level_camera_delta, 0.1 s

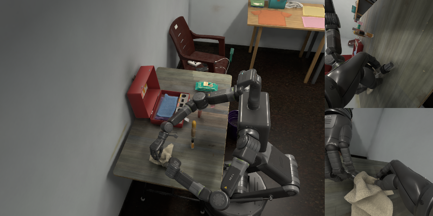R -88 1497 1018, -2 92 -39, -68 -30 -67, 0, tips 15 40 125, 23 54 127, 3 50 126, -12 47 122, -28 48 109. L 3 1506 945, -38 89 26, -57 0 -82, 27, tips 7 -26 123, 20 -65 125, 3 -70 126, -14 -69 122, -27 -64 109. Base. Camera 2257, -3 71 71, 100 4 0

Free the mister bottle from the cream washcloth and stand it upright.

R493500509501501501500t506545472i495469484m503486492r500500500 L504502496499499499485t514458481i500522492m501516495r501509497l500499500
